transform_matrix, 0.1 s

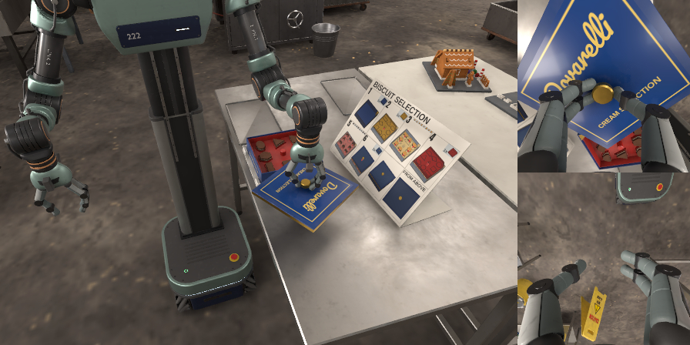R 401 -340 153, 0 0 -100, 0 100 0, 50, tips 0 -34 145, 12 33 146, -12 33 146. L 495 306 125, 0 0 -100, -37 -93 0, 22, tips 0 20 145, 12 -19 146, -12 -19 146. Base. Camera 1189 -25 822, -73 20 -65, 30 95 -4
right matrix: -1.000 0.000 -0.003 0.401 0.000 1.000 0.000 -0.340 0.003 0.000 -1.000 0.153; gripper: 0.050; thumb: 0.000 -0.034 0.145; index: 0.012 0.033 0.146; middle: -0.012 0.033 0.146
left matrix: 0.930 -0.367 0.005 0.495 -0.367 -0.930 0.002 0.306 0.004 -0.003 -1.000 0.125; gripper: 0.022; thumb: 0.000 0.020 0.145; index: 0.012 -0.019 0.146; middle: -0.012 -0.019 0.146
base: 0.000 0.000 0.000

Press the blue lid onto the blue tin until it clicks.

right matrix: -1.000 0.001 -0.002 0.401 0.001 1.000 -0.001 -0.340 0.002 -0.001 -1.000 0.153; gripper: 0.049
left matrix: 0.995 -0.097 -0.001 0.451 -0.097 -0.995 -0.005 0.301 0.000 0.005 -1.000 0.124; gripper: 0.007; thumb: 0.000 0.014 0.143; index: 0.012 -0.013 0.145; middle: -0.012 -0.013 0.145
